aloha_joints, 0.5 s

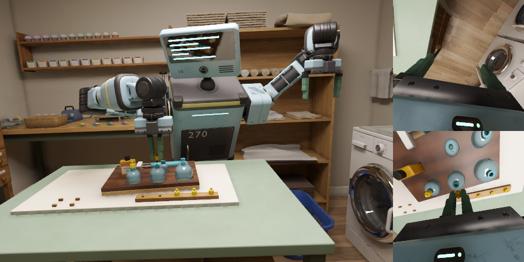R joints 141 47 -95 97 -77 96 -120, 534 -258 123, 1 0 -100, 17 98 1, 13. L joints 3 137 48 87 129 -98 30, 492 331 282, 0 0 -100, 0 100 0, 110. Torso joints 329. Base. Camera 1310 -259 344, -97 16 -19, 17 98 -4
[0.053, 2.388, 0.831, 1.516, 2.260, -1.717, 0.530, 1.00, 2.462, 0.816, -1.665, 1.689, -1.336, 1.679, -2.090, 0.12, 0.329, 0.000, 0.000, 0.000]

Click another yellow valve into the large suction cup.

[0.054, 2.387, 0.831, 1.517, 2.259, -1.717, 0.531, 1.00, 2.462, 0.846, -1.658, 1.747, -1.329, 1.682, -2.059, 0.00, 0.329, 0.000, 0.000, 0.000]
